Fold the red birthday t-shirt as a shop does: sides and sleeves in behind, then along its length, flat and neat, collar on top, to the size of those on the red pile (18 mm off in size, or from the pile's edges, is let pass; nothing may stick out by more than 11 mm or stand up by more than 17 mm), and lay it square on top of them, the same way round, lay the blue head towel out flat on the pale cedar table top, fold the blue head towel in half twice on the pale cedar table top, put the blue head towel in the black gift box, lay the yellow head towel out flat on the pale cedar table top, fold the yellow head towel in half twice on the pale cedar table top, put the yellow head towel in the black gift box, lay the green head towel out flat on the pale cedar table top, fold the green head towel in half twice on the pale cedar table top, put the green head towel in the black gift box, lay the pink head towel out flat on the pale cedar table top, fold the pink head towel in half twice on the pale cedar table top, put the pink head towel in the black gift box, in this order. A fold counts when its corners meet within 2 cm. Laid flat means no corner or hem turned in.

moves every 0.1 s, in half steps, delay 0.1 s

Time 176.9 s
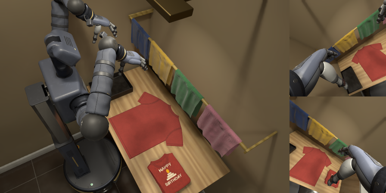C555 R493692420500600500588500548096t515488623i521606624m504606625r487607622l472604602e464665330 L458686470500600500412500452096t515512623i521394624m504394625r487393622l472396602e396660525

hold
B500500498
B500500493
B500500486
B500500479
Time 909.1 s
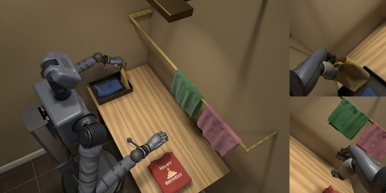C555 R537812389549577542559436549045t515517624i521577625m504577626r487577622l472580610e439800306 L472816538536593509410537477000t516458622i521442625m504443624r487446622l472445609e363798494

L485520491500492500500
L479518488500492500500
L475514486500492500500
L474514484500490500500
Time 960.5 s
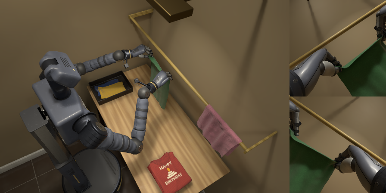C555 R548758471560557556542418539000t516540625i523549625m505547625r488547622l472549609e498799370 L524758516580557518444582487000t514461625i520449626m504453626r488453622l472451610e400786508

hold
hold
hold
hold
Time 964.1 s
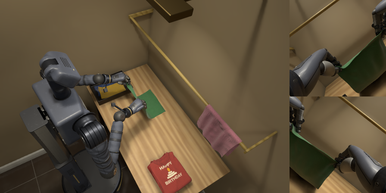C555 R507811449546578542557437553000t516540625i523549625m504547626r488547622l472549609e459814339 L484810494561578514424562482000t514461625i520449626m504453626r488453622l472451610e357800488

R466538482496500505500 L466540482499500506500
R466540482496500505500 L466538482497500507500
R466540484496500505500 L466538482499500506500
R466538484496500505500e475494477 L466538482499500506500
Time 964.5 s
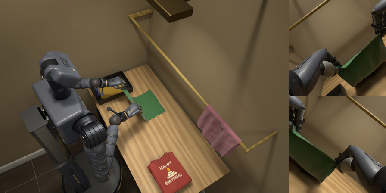C555 R501818445544580540559441555000t516540625i523550625m504547626r488547622l472549609e453814335 L477818490558581513421559481000t514461625i520449626m504453626r488453622l472451610e351800484

R466538482496500505500 L466540482499500506500t503478492
R467540480496500505500 L466540482497500505500
R465540481496500505500 L465540481497500505500
R464538483496500505500 L465538481499500506500
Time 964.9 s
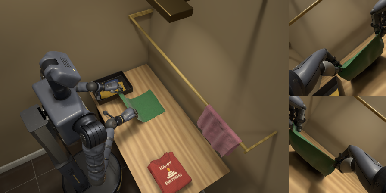C555 R493828441541583537561445556000t516540625i523550625m504547626r488547622l472549609e445812329 L469827486554583512419555481000t514461625i520449626m504453626r488453622l472451610e343799477

R466538484496500505500 L466538482499500506500
R466538482496500505500 L466540482499500506500
R466538482496500505500 L466540482499500506500
R466538482496500505500 L466538482499500506500
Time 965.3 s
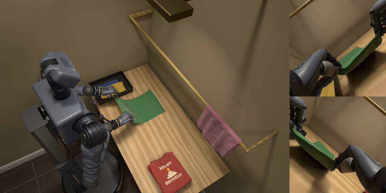C555 R486835437538585535563448558000t516540625i523550625m504547626r488547622l472549609e440810327 L462835482551585512417552481000t514461625i520449626m504453626r488453622l472451610e339799473

R466540482496500505500 L466538482499500506500
R465540481496500505500e481490484 L466540482499500506500
R465538481e483490485 L466540482497500505500
R466538482496500503500 L466538482497500505500
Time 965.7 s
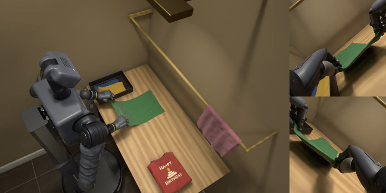C555 R478843433536588532564452559000t516540625i523550625m504547626r488547622l472549609e435808323 L455843479547588511415548480000t514461625i520449626m504453626r488453622l472451610e334797467

R466540482496500505500 L465538481
R466538482 L466538484500500504500
R468534483498500504500 L470534484500500504500
R475528488 L475530486
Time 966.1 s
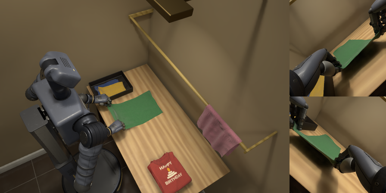C555 R471852429534589531565454560000t516540625i523550625m504547626r488547622l472549609e430806321 L447851475544589510413545480000t514461625i520449626m504453626r488453622l472451610e329796460

R483522490 L483522490499500502500
R488516492497500501500 L487516494
L493506497499500502500
R498502499
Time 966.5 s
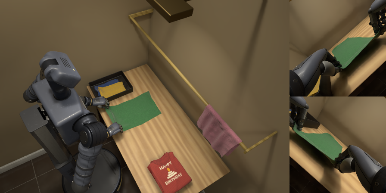C555 R467856428533590530566456561000t516540625i523550625m504547626r488547622l472549609e428805320 L444856473543590510413544480000t514461625i520449626m504453626r488453622l472451610e328795456

L500500500
hold
hold
R498502499 L498502499
R496504498 L496504498
